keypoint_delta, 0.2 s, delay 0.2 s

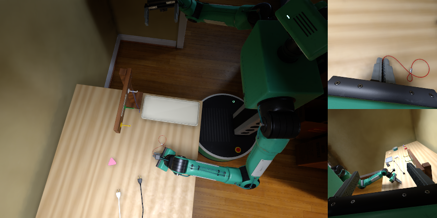R -8 698 619, -2 7 -100, -98 21 4, 110. L -40 1206 140, -58 76 30, 45 -1 89, 4. Camera 1222, 0 95 32, 100 0 0

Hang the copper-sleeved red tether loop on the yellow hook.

R500500500 L499466501498500498501499506
